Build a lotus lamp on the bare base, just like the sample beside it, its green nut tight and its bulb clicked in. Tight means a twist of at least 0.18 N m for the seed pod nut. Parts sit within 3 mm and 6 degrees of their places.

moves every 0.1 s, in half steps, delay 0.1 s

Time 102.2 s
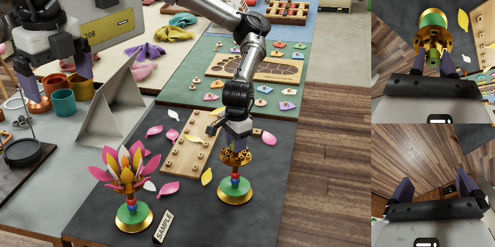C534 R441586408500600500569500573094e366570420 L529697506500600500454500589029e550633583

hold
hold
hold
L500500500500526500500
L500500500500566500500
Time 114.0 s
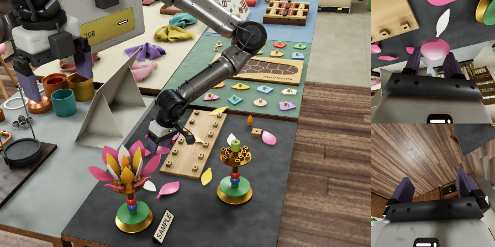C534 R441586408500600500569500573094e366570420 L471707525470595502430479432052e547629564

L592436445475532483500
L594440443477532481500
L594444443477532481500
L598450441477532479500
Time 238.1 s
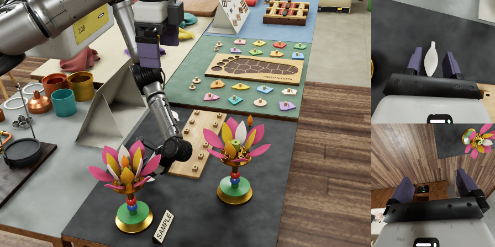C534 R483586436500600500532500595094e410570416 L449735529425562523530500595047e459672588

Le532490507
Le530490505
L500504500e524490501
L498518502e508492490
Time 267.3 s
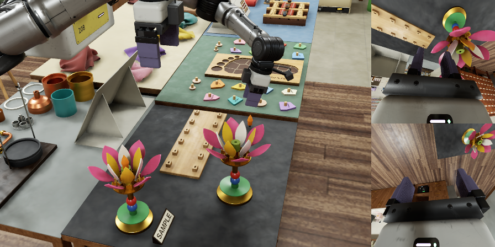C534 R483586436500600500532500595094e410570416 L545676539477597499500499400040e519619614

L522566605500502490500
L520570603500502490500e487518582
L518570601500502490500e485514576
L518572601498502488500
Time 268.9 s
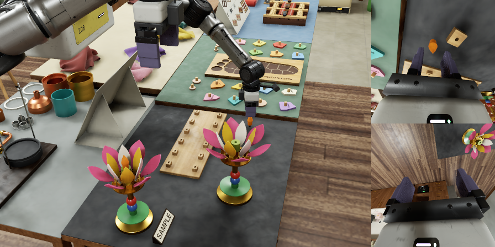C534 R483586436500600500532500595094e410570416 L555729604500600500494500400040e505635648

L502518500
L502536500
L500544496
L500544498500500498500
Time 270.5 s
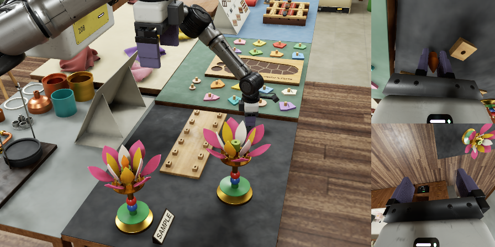C534 R483586436500600500532500595094e410570416 L555741604500600500494500400021e503643639

hold
hold
L502476496
L506448486
L519430465
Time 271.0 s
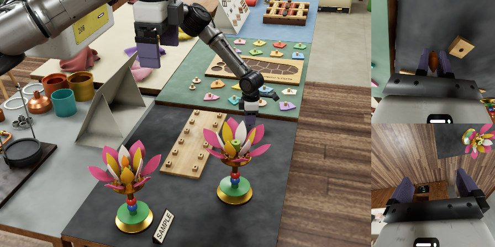C534 R483586436500600500532500595094e410570416 L556736602501600500494500400021e504640642

L524426439
L525422417e531464467
L523420409e529464459
L517422407e528466453
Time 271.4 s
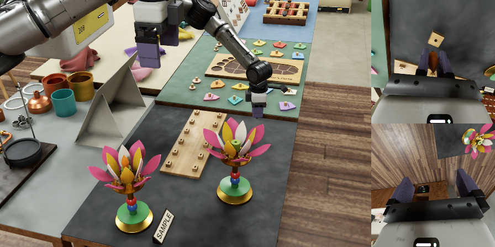C534 R483586436500600500532500595094e410570416 L562719587501600500494500400021e510633636

L509424402498500500500
L505426402
L499426402
L492428400
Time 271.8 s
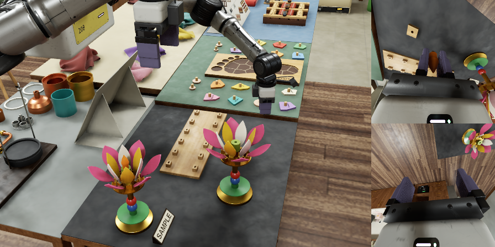C534 R483586436500600500532500595094e410570416 L563702565501600499494499400021e515627625

L484430399
L476434399
L470438399
L460442398e504472434
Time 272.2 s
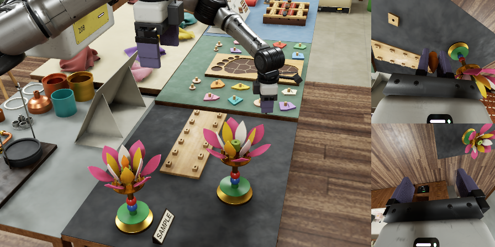C534 R483586436500600500532500595094e410570416 L558688543501600499494499400021e517622612

L452446400
L441452404
L433460406
L425476409
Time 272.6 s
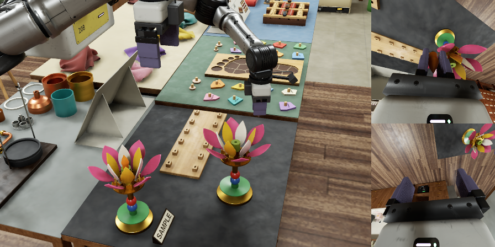C534 R483586436500600500532500595094e410570416 L546677522501600499495499400021e517617597

L421492415498500500500
L426516435
L444538456e479518463
L467550477
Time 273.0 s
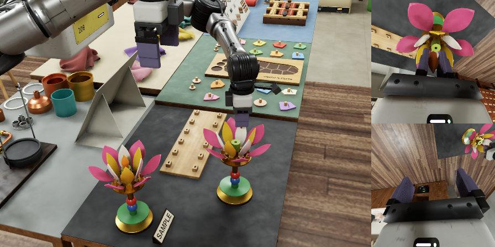C534 R483586436500600500532500595094e410570416 L531680507501600499495499400021e512620586

L488546492
L498530500
hold
hold
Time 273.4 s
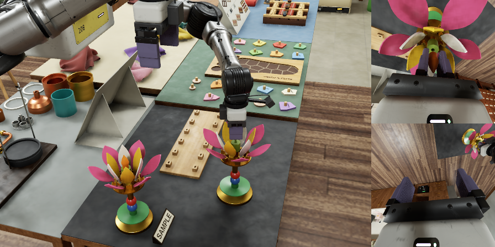C534 R483586436500600500532500595094e410570416 L529687506501600498495499400021e510623584

hold
hold
L500502500500500498500
L500504500
L500508500
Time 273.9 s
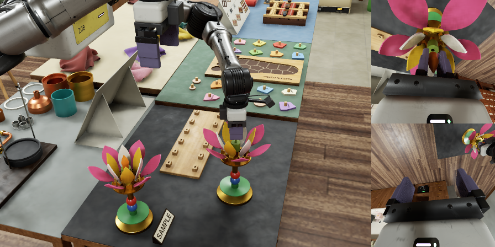C534 R483586436500600500532500595094e410570416 L529687506502600498495499400021e510623584

L500510500502500500500
L500512500
L500512500
L500512500
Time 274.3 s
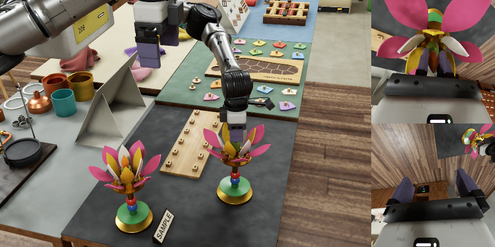C534 R483586436500600500532500595094e410570416 L530689506502600499495499400021e509624583

L500510500
L500506500
hold
L500500500
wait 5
L500508500
L500514500
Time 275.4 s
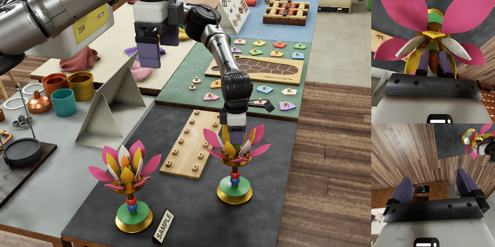C534 R483586436500600500532500595094e410570416 L530691506502600499494499400021e509625583

L500520500
L498526500
L500526500498500500500
hold
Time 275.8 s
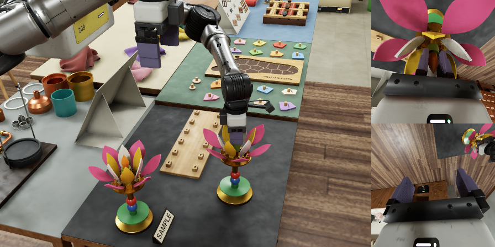C534 R483586436500600500532500595094e410570416 L530691506502600499494499400021e509625583

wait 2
L498516500
L498508500
L498500500
L498494500
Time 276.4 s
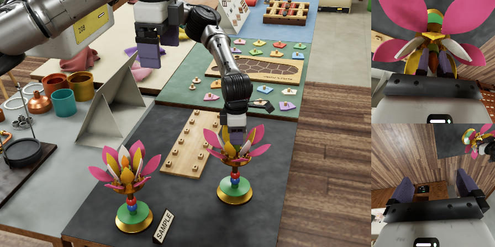C534 R483586436500600500532500595094e410570416 L530691506502600498494499400021e509626583

L498492500
hold
hold
L500500500500500500500
hold
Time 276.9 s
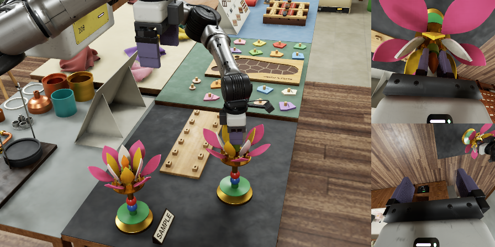C534 R483586436500600500532500595094e410570416 L530691506502600498495498400021e509626584

hold
hold
L500500500
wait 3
L500500500500500500510
L500500500500500500507
hold
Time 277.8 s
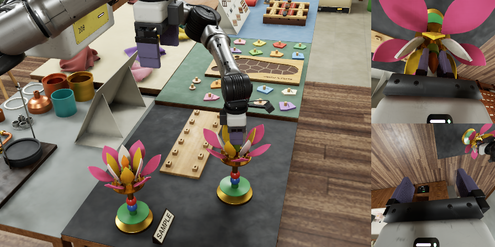C534 R483586436500600500532500595094e410570416 L530691506502600498495498400023e509626584

hold
hold
hold
L498470500
L498438502
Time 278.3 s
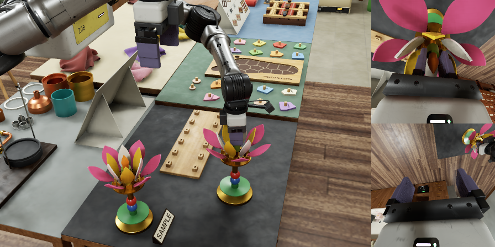C534 R483586436500600500532500595094e410570416 L529691506502600498495498400028e510625584

L500424506
L498426514502500500500
L491428540
L489430572
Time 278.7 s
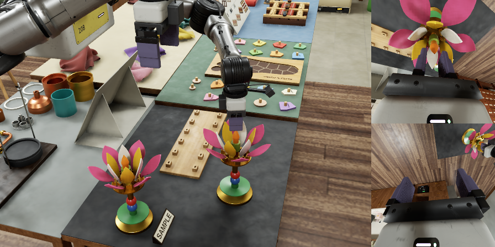C534 R483586436500600500532500595094e410570416 L529674508502600499494499400028e515618591

L487436598
L484444608e528472611
L482456603
L485470594
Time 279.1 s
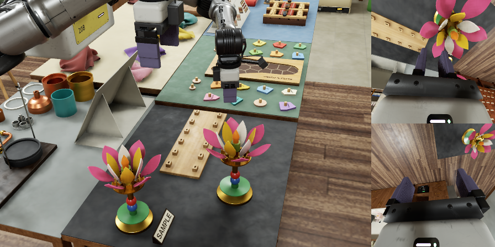C534 R483586436500600500532500595094e410570416 L525661529503600498494499400028e521612614

L490494570
L492512544
L495514522
hold
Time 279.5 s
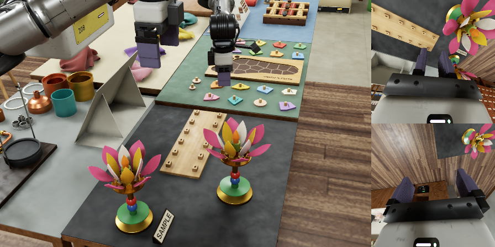C534 R483586436500600500532500595094e410570416 L523660542502600499494499400028e520613624

hold
hold
hold
hold
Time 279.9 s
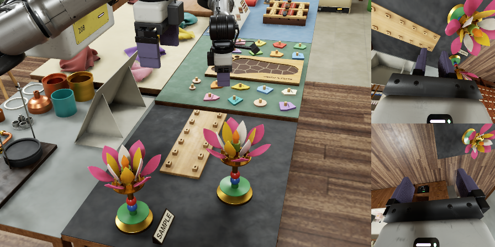C534 R483586436500600500532500595094e410570416 L523660542502600499494499400028e520613624

hold
hold
hold
hold
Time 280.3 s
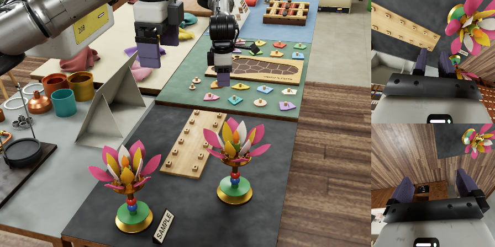C534 R483586436500600500532500595094e410570416 L523660542502600499494499400028e520613624

hold
hold
hold
hold
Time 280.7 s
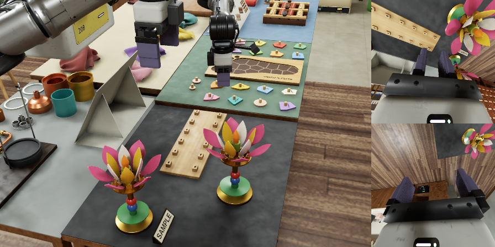C534 R483586436500600500532500595094e410570416 L523660542502600499494499400028e520613624

done
